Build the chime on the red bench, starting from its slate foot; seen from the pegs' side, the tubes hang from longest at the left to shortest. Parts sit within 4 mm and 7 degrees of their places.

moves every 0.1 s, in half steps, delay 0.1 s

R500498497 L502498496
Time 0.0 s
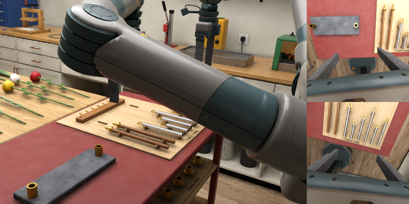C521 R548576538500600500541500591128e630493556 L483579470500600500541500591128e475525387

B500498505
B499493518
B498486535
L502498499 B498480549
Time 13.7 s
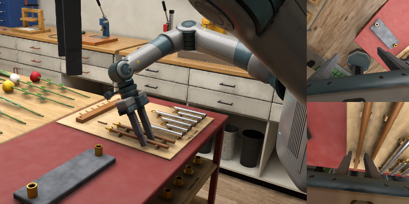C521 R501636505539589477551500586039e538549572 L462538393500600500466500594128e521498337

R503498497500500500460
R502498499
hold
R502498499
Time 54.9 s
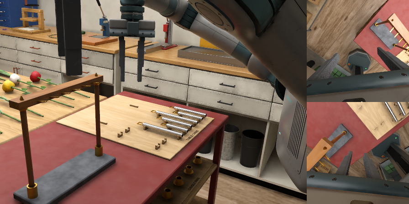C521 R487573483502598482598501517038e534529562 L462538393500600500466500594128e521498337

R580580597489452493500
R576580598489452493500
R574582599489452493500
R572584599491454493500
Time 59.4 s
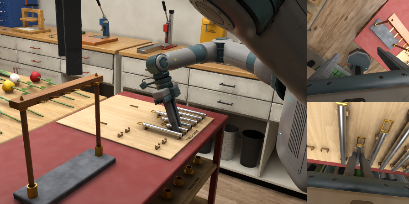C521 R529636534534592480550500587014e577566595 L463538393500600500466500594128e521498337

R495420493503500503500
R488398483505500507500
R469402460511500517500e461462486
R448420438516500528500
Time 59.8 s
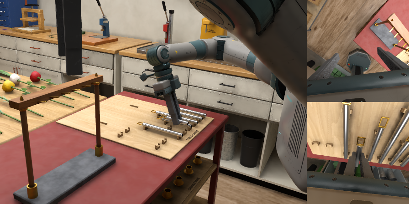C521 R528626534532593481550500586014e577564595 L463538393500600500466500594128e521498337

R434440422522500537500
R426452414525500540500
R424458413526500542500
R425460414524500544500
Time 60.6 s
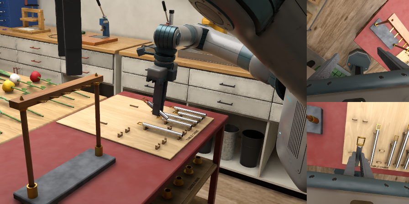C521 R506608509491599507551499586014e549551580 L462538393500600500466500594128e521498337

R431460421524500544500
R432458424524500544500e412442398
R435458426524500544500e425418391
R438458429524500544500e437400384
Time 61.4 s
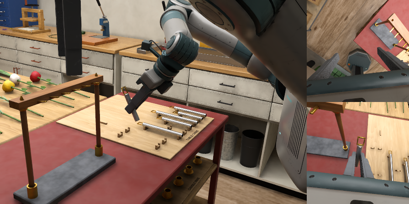C521 R482595484444575535552499585014e522521539 L463538393500600500466500594128e521498337

R452460445526500542500e480418350
R454462449526500542500e485432352
R455466452522500537500e487458369
R455474457518500532500e485482393
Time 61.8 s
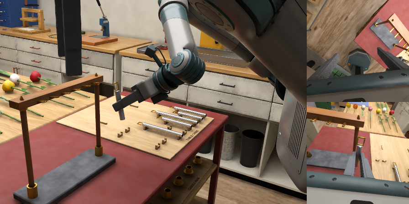C521 R474589474428553545552499585014e519509514 L462538393500600500466500594128e521498337

R457482464512500521500
R461490474
R476494485
hold
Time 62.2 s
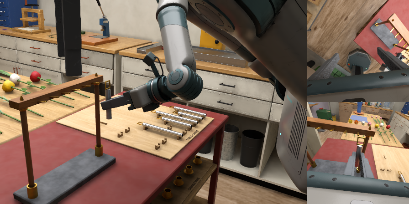C521 R467586469423542548553499585014e517508505 L462538393500600501466500594128e521498337

R497498499
hold
hold
hold
hold
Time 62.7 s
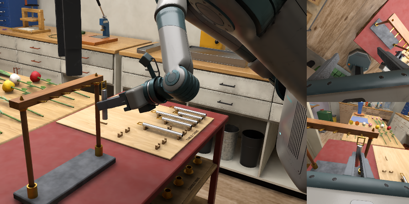C521 R465586468423541548552500585014e517509504 L462538393500600501466500594128e521498337

hold
R504498505
hold
R504500505
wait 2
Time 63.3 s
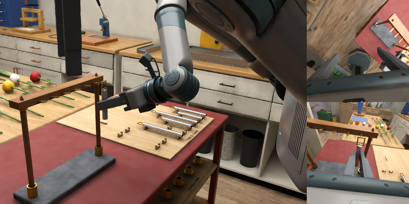C521 R465586468423541548552500585014e517509505 L462538393500600501466500594128e521498337

hold
R492498507
R482498515500498500500
R470498522
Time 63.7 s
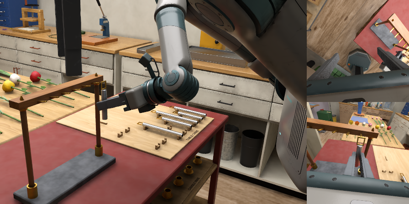C521 R464587469423541548552499585014e517509506 L462538393500600501466500594128e521498337

R465500526498498501500
R468504522
R476510517
hold
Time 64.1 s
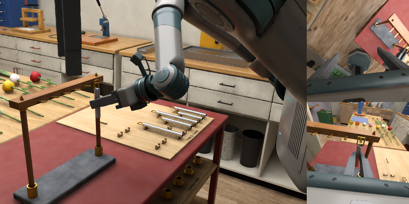C521 R458587473422542547552500586014e517510510 L462538393500600501466500594128e521498337

hold
hold
hold
R503498501501500502514
hold
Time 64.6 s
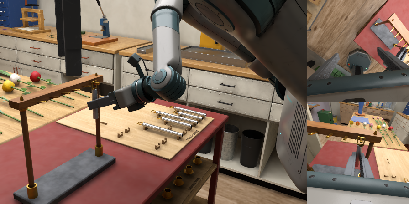C521 R458588473422542547552500586014e517511510 L462538393500600501466500594128e521498337

hold
hold
R511498496
R529498487
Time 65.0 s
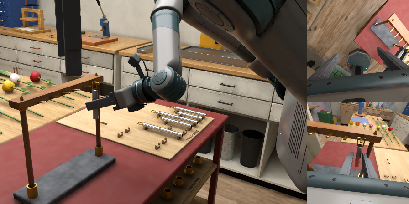C521 R458588473422541547552500586028e517511510 L462538393500600501466500594128e521498337

R554500478499500496500
R581504477495500493500
R593514505490500484500
R587526552484500474500
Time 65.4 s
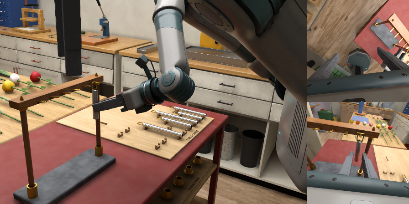C521 R465588470422543546551500586028e517510508 L462538393500600501466500594128e521498337

R575534596479500465510
R569540620475500460500e563508686
R567542627474500456500e582516698
R570540624474500456500e596528697
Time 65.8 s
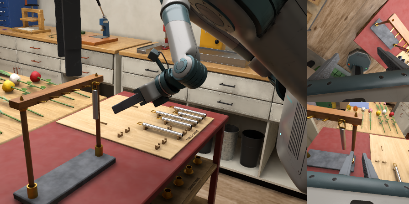C521 R479594484432562540551500586028e526510535 L462538393500600501466500594128e521498337

R571538621474500456500e610542692
R573538620474500456500e623550681
R575538620474500456500
R576536617474500456500
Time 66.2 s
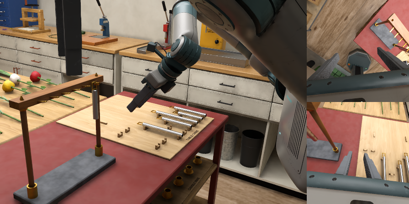C521 R490601504451582529551500586038e545517565 L463538393500600501466500594128e521498337

R578536616474500458500
R580534616474500458500
R579534614474500458500e631580593
R581532613476500456500e620576574
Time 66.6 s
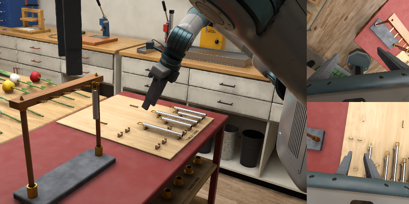C521 R501606522469594517551501586038e563527582 L463538393500600500466500594128e521498337

R583532613476500456500e611578560
R584530610476500456500e598578548
R585528612476500458500e586580537
R587528611476498458500
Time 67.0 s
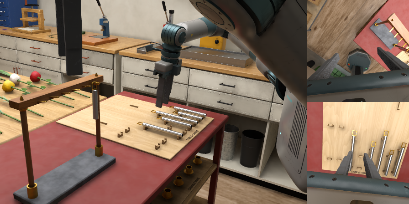C521 R514612541493600503551501586038e583541594 L463538393500600500466500594128e521498337

R589526610476498458500
R590524608478498457500
R584528597479500461500
R577538578483500466500
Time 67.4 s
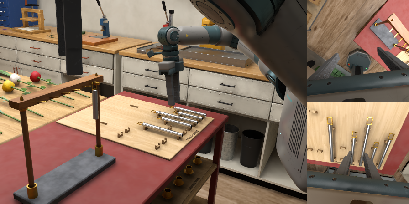C521 R528617559517598488550502586038e595553598 L463538393500600500466500594128e521498337

R563544552489500474500
R546544526
R528534507
hold
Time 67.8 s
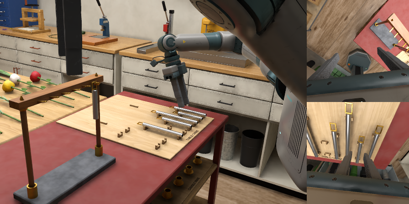C521 R539625570532592479551502586038e601558599 L462538393500600500466500594128e521498337

R506508498
R502502499502500499500
hold
hold
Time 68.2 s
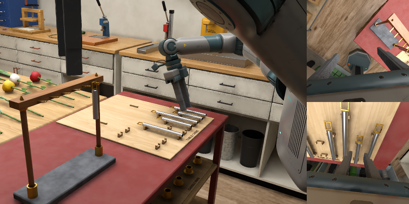C521 R540627570533592480551501586038e601559599 L463538393500600500466500594128e521498337

hold
hold
R501496496
R500494494
hold
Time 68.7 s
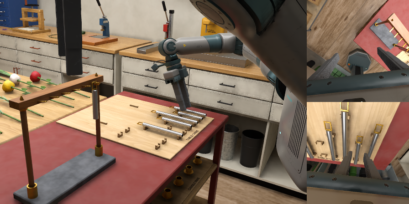C521 R540626570533592480551500586038e601559599 L463538393500600500466500594128e521498337

hold
hold
R506510494
R512522491
R517536488499500498500
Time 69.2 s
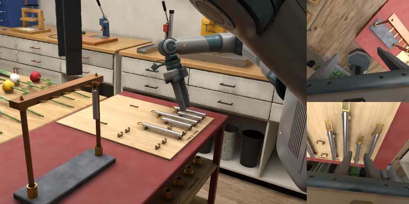C521 R540627569533592480551500586038e601559599 L463538393500600500466500594128e521498337

R521542486
R519540487
R514532491
R509518495
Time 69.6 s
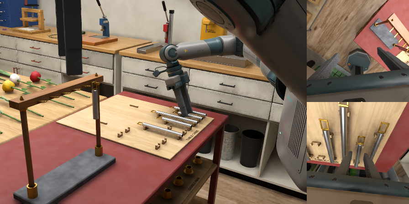C521 R542634567534592480550500586038e602560599 L463538393500600500466500594128e521498337

hold
hold
R503498497500500500462
hold
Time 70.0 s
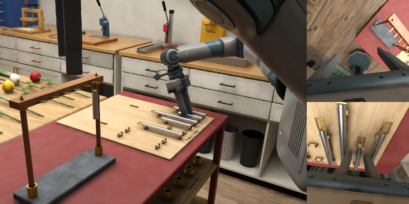C521 R543636567534592480551500586037e602561599 L463538393500600500466500594128e521498337

hold
hold
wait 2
R502476499
R501452497
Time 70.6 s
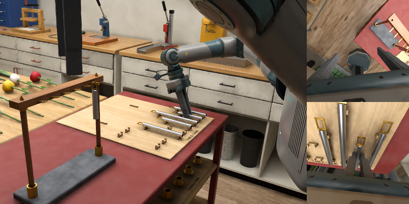C521 R543635567534592480551500586014e603561599 L462538393500600500466500594128e521498337

R495418491501500504500
R484396478505500509500
R459404451511500519500
R434426424518500527500
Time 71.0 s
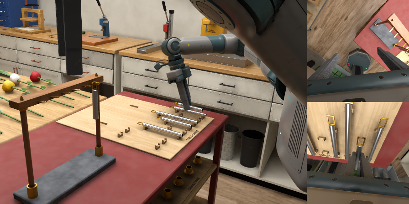C521 R540621564529594482551500586014e603559599 L463538393500600500466500594128e521498337

R416450403524500536500
R406462392523500541500
R404466386524500544500e414436480
R403466384523500545500
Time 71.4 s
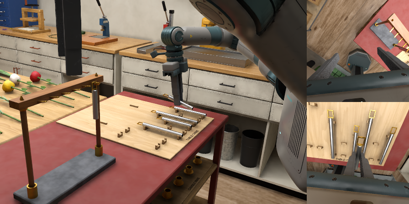C521 R528615550512599495551499586014e594553598 L462538393500600500466500594128e521498337

R407466383523500545500
R407464383523500545500
R409464382523500545500e373420435
R408464380524500544500
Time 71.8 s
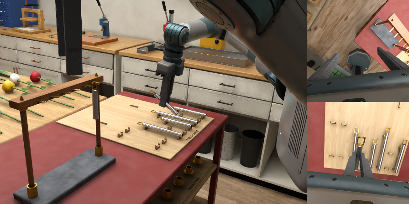C521 R510609530484598511551499586014e572538590 L463538393500600500466500594128e521498337

R410462379524500544500
R412460379524498544500
R415460377524498544500e356430367
R417458377525498546500e359436351
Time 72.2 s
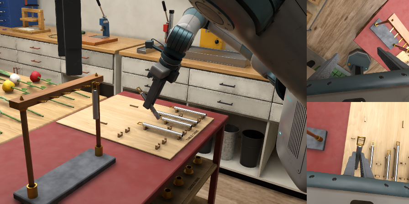C521 R497603513464590523551499586014e554528577 L462538393500600500466500594128e521498337

R419458374525500546500e366442334
R419456374525500546500e377454323
R421456375524500544500e391466316
R423456375524500544500e406476311
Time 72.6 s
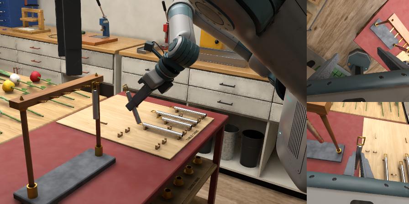C521 R483597493443574536552499585014e532518551 L462538393500600500466500594128e521498337

R427456375524498544500e428466301
R431458378526498542500e450462297
R432460388522498537500e467474319
R436468404517500530500
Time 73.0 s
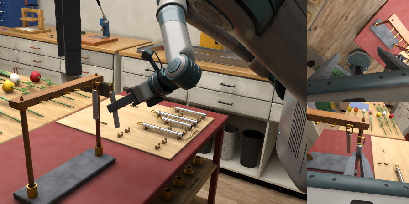C521 R469589470427550545552499585014e517510511 L462538393500600500466500594128e521498337

R445476430511500519500
R457488456
R473494478502498506500
R487496492
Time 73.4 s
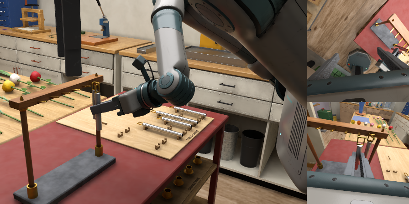C521 R461587460423542548552499585014e515511498 L462538393500600501466500594128e521498337

hold
hold
hold
hold
hold
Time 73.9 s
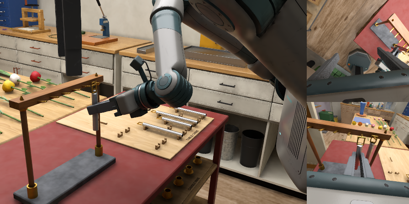C521 R460587460422541547552500586014e515511498 L462538393500600501466500594128e521498337

hold
R504500505
R505500507
hold
hold
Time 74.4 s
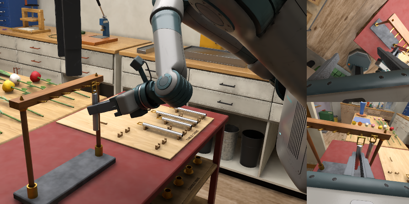C521 R460587460422541547552500586014e515511498 L462538393500600501466500594128e521498337

hold
R492498507
R482498515
R470498522
